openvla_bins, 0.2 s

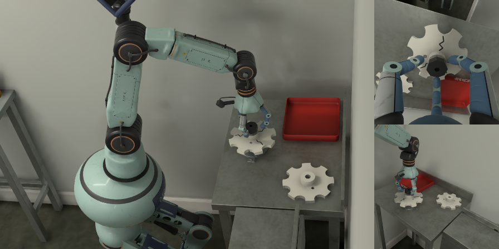R 213 6 1938, 16 73 66, 48 -64 60, 58, tips 0 -37 147, 32 18 146, -32 19 147. Camera 1425, -16 -73 -66

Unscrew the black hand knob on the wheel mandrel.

128 128 128 140 189 185 105 128 128 128 128 128 128 128 128 128
